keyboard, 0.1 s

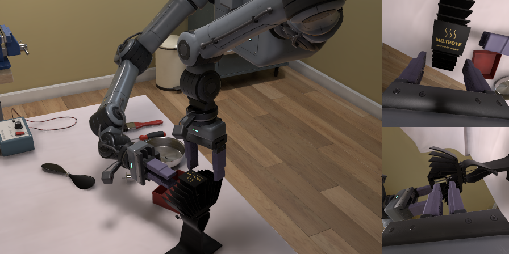R -39 680 938, 71 -2 -70, 6 100 3, 16. L 47 638 922, 9 99 -8, -71 12 69, 72. Base. Camera 1623, 1 50 87, 100 -2 0

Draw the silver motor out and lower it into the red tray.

R> d3 s2 L> d1 f8 x10
